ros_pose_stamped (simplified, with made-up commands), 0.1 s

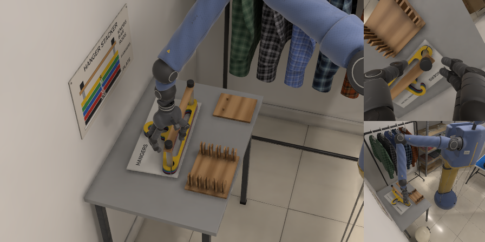R 333 -858 949, 0 0 -100, 97 -26 0, 79, tips 0 -52 177, 15 50 178, -15 50 178. Base. Camera 1211 302 2504, -45 -55 -71, -75 66 -3
pose: {position: {x: 0.3333, y: -0.8584, z: 0.9494}, orientation: {x: -0.794, y: -0.608, z: 0.000, w: 0.001}}
gripper: {position: 0.0794}
thumb: {thumb_x: 0.0000, thumb_y: -0.0517, thumb_z: 0.1767}
index: {index_x: 0.0152, index_y: 0.0502, index_z: 0.1777}
middle: {middle_x: -0.0152, middle_y: 0.0502, middle_z: 0.1780}
base: {forward: 0.0000, left: 0.0000, turn_left: 0.000}

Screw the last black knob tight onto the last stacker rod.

pose: {position: {x: 0.3332, y: -0.8580, z: 0.9535}, orientation: {x: -0.794, y: -0.608, z: 0.000, w: 0.001}}
gripper: {position: 0.0801}
thumb: {thumb_x: 0.0000, thumb_y: -0.0515, thumb_z: 0.1761}
index: {index_x: 0.0152, index_y: 0.0510, index_z: 0.1774}
middle: {middle_x: -0.0152, middle_y: 0.0501, middle_z: 0.1776}
